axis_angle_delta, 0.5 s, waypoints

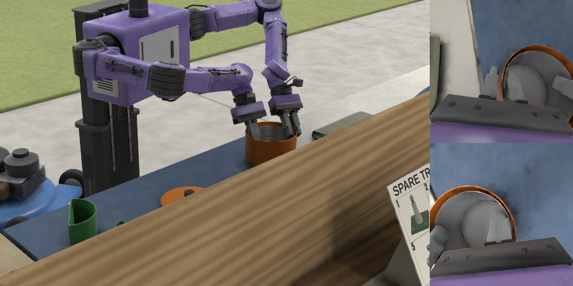R 479 23 71, 46 -21 -86, -52 -85 -8, 0. L 543 142 81, 57 -42 -71, -54 -84 5, 19. Base. Camera 1402 -1577 902, -51 76 -41, 83 56 0

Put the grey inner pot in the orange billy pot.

right position: 0.4 0.7 -0.1; rotation: -0.85 -0.36 -0.39 0.8
left position: 0.0 0.0 -0.2; rotation: 0.38 0.36 0.86 0.8; gripper: 1.8
base: 0.0 0.0 0.0
